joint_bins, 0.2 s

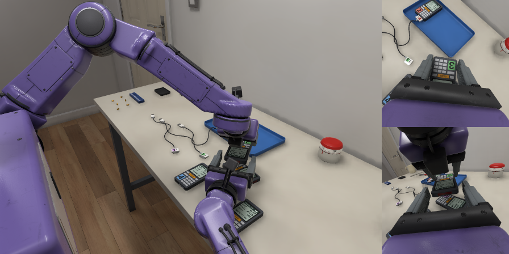R joints 51 34 102 114 -43 46 74, 546 59 864, 81 59 0, 59 -81 0, 80. L joints 132 2 40 91 72 75 93, 610 107 881, 56 40 -73, 58 -81 0, 59. Torso joints 610. Camera 154 -362 1299, 45 74 -50, 84 -54 -4

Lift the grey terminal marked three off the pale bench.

127 127 128 127 125 127 129 107 128 128 128 128 128 128 128 133 128
